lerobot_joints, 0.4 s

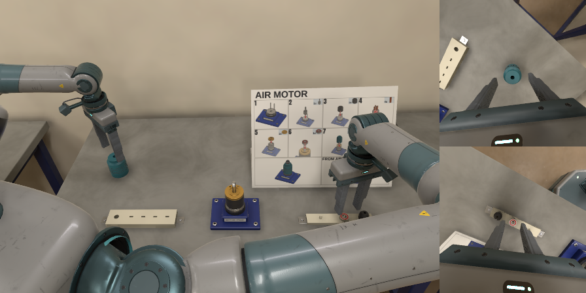R joints 109 67 -122 97 -85 75 -6, 565 -504 912, -1 0 -100, -56 83 0, 43. L joints 96 45 -99 112 -88 84 38, 564 222 948, 0 0 -100, 48 88 0, 87. Torso joints 700. Base. Camera -98 -412 1654, 71 28 -65, 32 -94 -6
{"right_j1.pos": 108.5, "right_j2.pos": 67.0, "right_j3.pos": -121.9, "right_j4.pos": 97.2, "right_j5.pos": -84.7, "right_j6.pos": 74.8, "right_j7.pos": -6.4, "right_grip.pos": 34, "left_j1.pos": 95.7, "left_j2.pos": 44.7, "left_j3.pos": -98.8, "left_j4.pos": 111.8, "left_j5.pos": -88.4, "left_j6.pos": 83.8, "left_j7.pos": 38.2, "left_grip.pos": 68, "t1.pos": 699.9, "forward.pos": 0.0, "left.pos": 0.0, "turn_left.pos": 0.0}

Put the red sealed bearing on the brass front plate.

{"right_j1.pos": 108.0, "right_j2.pos": 66.9, "right_j3.pos": -121.9, "right_j4.pos": 97.3, "right_j5.pos": -85.2, "right_j6.pos": 74.2, "right_j7.pos": -6.1, "right_grip.pos": 34, "left_j1.pos": 95.7, "left_j2.pos": 44.7, "left_j3.pos": -98.8, "left_j4.pos": 111.8, "left_j5.pos": -88.4, "left_j6.pos": 83.9, "left_j7.pos": 38.2, "left_grip.pos": 68, "t1.pos": 699.9, "forward.pos": -0.1, "left.pos": -0.1, "turn_left.pos": 0.0}
